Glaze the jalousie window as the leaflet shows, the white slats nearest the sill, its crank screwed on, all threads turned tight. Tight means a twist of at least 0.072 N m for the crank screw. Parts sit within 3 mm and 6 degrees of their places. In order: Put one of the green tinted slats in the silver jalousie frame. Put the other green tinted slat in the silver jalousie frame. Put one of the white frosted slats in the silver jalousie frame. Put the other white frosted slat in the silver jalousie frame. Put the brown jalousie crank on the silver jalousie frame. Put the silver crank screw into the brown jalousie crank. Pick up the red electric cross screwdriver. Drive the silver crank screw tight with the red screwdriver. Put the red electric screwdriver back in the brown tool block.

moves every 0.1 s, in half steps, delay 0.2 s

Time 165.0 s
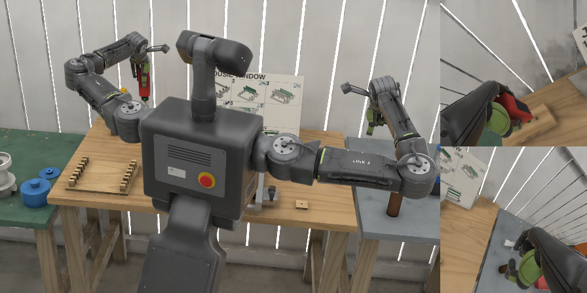C532 R622712619500600499537501593010t518529606i518565608m506543574r490540566l479539560e623688525 L433729737501600499504499400036t513479624i520428625m504427625r487431622l473431609e394684647

L501522498
L499534497
L499538497
L499538497e500504500
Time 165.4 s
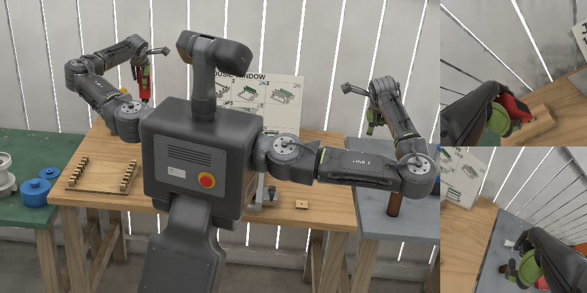C532 R622712619500600500537501593010t518529606i518565608m506543574r490540566l479539560e623688525 L433731737501600499504499400036t513479624i520428625m504427625r487431622l473431609e394685647

L499534497
L499524497t502467489i501519495r501505499
L500520496t502475493i501515497m500507498r501504499
Lt500491498i500505499m500503499r500501500
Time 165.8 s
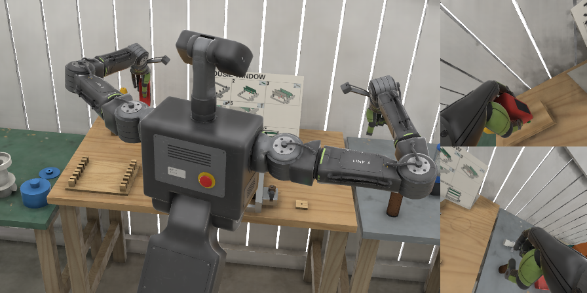C532 R622712619500600499537501593010t518529606i518565608m506543574r490540566l479539560e623688525 L433741737501600499504499400036t513479624i520428625m504427625r487431622l473431609e394687647

Lt500501500i499499500m500499500r500499500l500499500
L499502497t500503500i499497500m500497500r500497500l500496500
Lt500504500i499495500m500495500r500495500l500494500
Lt501517499i500483499m500486500r500482500l500481500
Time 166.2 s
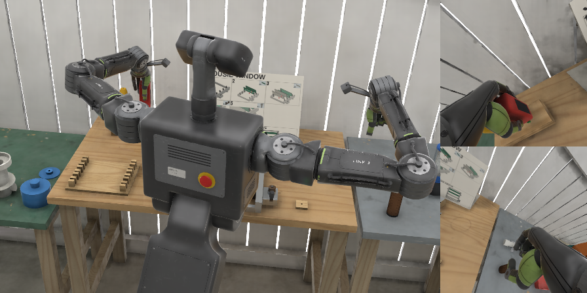C532 R622712619500600500537501593010t518529606i518565608m506543574r490540566l479539560e623688525 L433742737501600500505500400039t513481624i520426626m504426625r487430622l473431609e394687647

Lt501514500i500486500m500487500r500483500l500485500
Lt501509500i501492500m500492500
Lr500496500
hold
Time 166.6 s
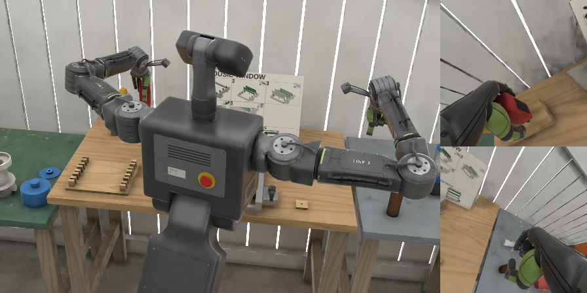C532 R622712619500600500537501593010t518529606i518565608m506543574r490540566l479539560e623688525 L433742737501600499505499400067t514494624i520411625m504413625r487414622l473413609e394688647

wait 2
L500484500t501501500i500498500m500498500r500498500l500496499
L500468500
L501446498
L500432491500502500500t500501500
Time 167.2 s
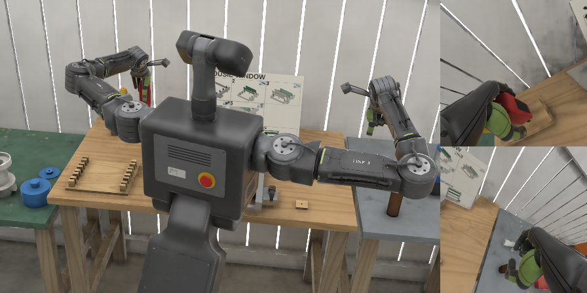C532 R622712619500600500537501593010t518529606i518565608m506543574r490540566l479539560e623688525 L433741737501600499505499400067t515495624i521412626m504412625r487412622l473412609e394687647

L504426463500510500500
L510430433500518500500
L513444407500524500500
L517460391500526500500
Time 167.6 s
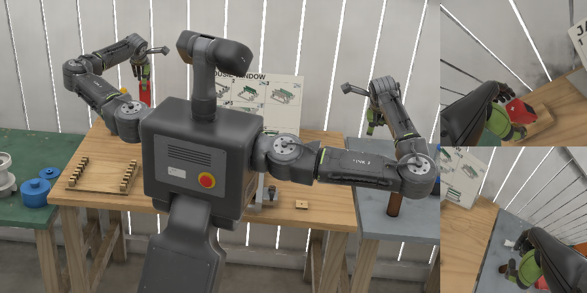C532 R622713619500600499537501593010t518529606i518565608m506543574r490540566l479539560e623688525 L434728734501600499501499400070t515496624i521410626m504411625r487410622l473409608e392684645

L518468385500528500500
L516472389498530499500
L515474399498526499500
L514478414498522499500
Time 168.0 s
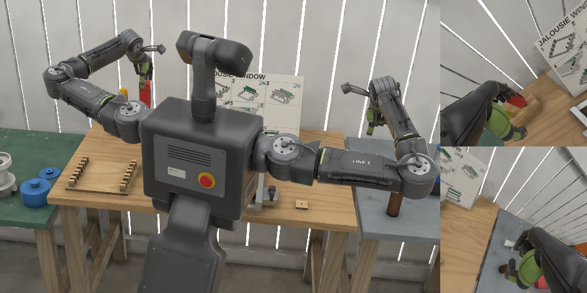C532 R622712619500600500537501593010t518529606i518565608m506543574r490540566l479539560e623688525 L437718712500600501483501402070t515496624i521410626m504411625r487410622l473409608e381685633

L510484433498518499500
L507490452498512499500
L504494475498506499500
L502498492
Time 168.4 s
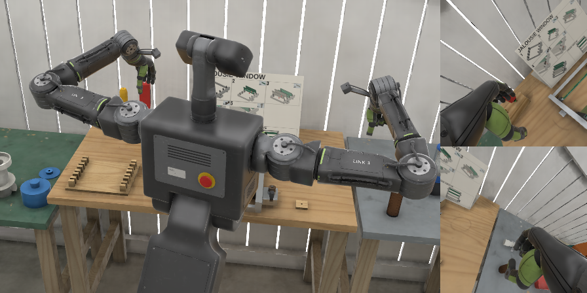C532 R622712619500600500537501593010t518529606i518565608m506543574r490540566l479539560e623688525 L439713694500600501466501406070t515496624i521410626m504411625r487410622l473409608e375688623

hold
hold
hold
hold
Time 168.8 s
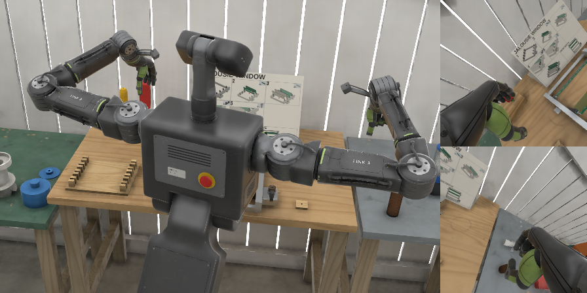C532 R622712619500600500537501593010t518529606i518565608m506543574r490540566l479539560e623688525 L440712690500600501464501407070t515496624i521410626m504411625r487410622l473409608e374689622

L500502500
hold
hold
hold
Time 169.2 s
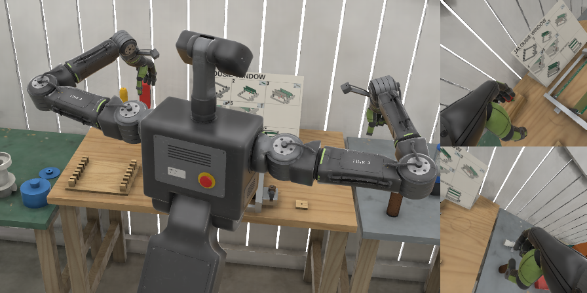C532 R622712619500600500537501593010t518529606i518565608m506543574r490540566l479539560e623688525 L440712690501600500464501407070t515496624i521410626m504411625r487410622l473409608e374689622

hold
hold
hold
hold
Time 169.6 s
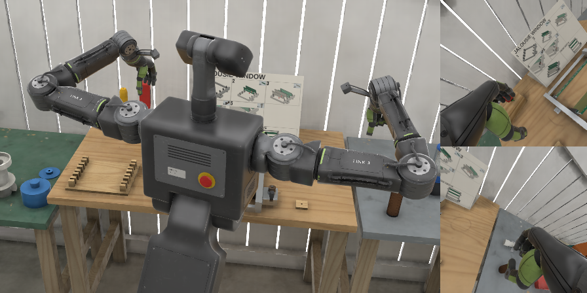C532 R622712619500600500537501593010t518529606i518565608m506543574r490540566l479539560e623688525 L440712690501600500464501407070t515496624i521410626m504411625r487410622l473409608e374689622

done
